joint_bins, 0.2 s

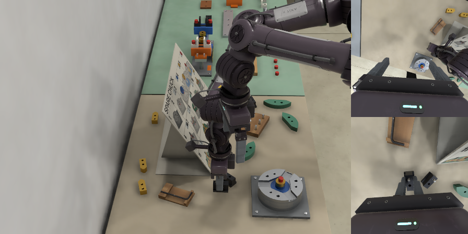R joints 75 19 -106 73 -66 -8 -19, 500 -89 55, 0 0 -100, -28 -96 0, 18. L joints 124 19 -116 92 -76 31 159, 506 81 367, 0 0 -100, 0 -100 0, 110. Torso joints 889. Base. Camera 757 979 1161, -10 -79 -61, -98 16 -5

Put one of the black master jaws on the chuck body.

134 137 134 156 117 122 145 0 128 128 128 128 128 128 128 255 128 128 128 128
